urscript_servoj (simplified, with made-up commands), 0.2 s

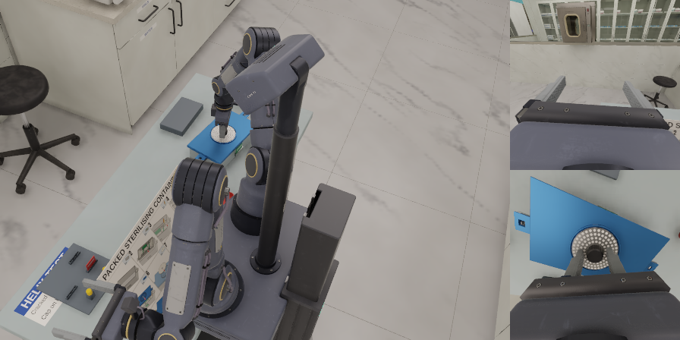R joints 41 31 -5 104 -22 32 -44, 343 -489 87, 0 0 -100, -29 96 0, 42. L joints 93 -22 -8 144 87 89 33, 249 414 419, 99 15 -7, 14 -98 -10, 110. Torso joints 570. Base. Camera -220 701 1421, 22 -61 -76, -91 -40 6
right: servoj([0.7203, 0.5448, -0.0806, 1.8079, -0.3840, 0.5671, -0.7733])
right: rq_move(157)
left: servoj([1.6239, -0.3815, -0.1328, 2.5061, 1.5123, 1.5453, 0.5719])
left: rq_move(0)
set_torso([0.570])
set_base([0.000, 0.000, 0.0000])

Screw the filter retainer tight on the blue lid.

right: servoj([0.8092, 0.5433, 0.0336, 1.8068, -0.4817, 0.5900, -1.1497])
set_base([0.000, 0.000, -0.0001])
